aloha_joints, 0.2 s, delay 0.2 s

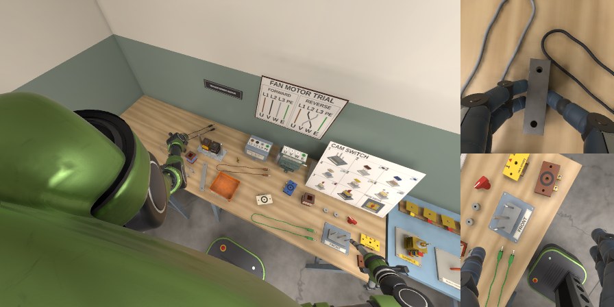R joints 52 -21 123 45 -87 91, 339 -400 197, 22 -14 -97, -80 -59 -10, 126, tips 0 -75 146, 12 74 147, -12 74 147. L joints 45 24 42 29 -25 109, 492 648 23, -2 37 -93, 100 6 0, 18, tips 0 17 144, 12 -18 146, -12 -18 146. Torso joints 841. Camera 94 37 982, 46 26 -85, 50 -87 0
[0.777, 0.413, 0.741, 0.506, -0.445, 1.899, 0.14, 0.000, 0.017, 0.144, 0.012, -0.018, 0.146, -0.012, -0.018, 0.146, 0.904, -0.365, 2.151, 0.788, -1.510, 1.588, 1.00, 0.000, -0.075, 0.146, 0.012, 0.074, 0.147, -0.012, 0.074, 0.147, 0.841]

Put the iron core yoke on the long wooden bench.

[0.777, 0.431, 0.691, 0.544, -0.416, 1.858, 0.04, 0.000, 0.019, 0.144, 0.012, -0.019, 0.146, -0.012, -0.019, 0.146, 0.901, -0.366, 2.152, 0.787, -1.508, 1.590, 1.00, 0.000, -0.075, 0.146, 0.012, 0.074, 0.147, -0.012, 0.074, 0.147, 0.841]
